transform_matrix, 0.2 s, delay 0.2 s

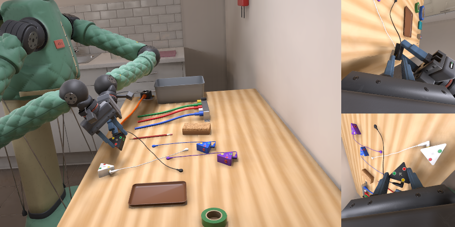R 593 -619 96, 51 21 -84, -66 -54 -53, 48. L 565 -575 112, 31 -77 -56, -12 -62 78, 19. Camera 961 -1620 524, -17 93 -32, 99 15 -8
right matrix: 0.557 -0.657 0.508 0.593 -0.819 -0.535 0.206 -0.619 0.136 -0.531 -0.837 0.096; gripper: 0.048
left matrix: 0.943 -0.123 0.310 0.565 0.171 -0.619 -0.766 -0.575 0.287 0.775 -0.563 0.112; gripper: 0.019

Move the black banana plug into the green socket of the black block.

right gripper: 0.038
left matrix: 0.924 -0.121 0.363 0.573 0.217 -0.616 -0.758 -0.593 0.315 0.779 -0.542 0.098
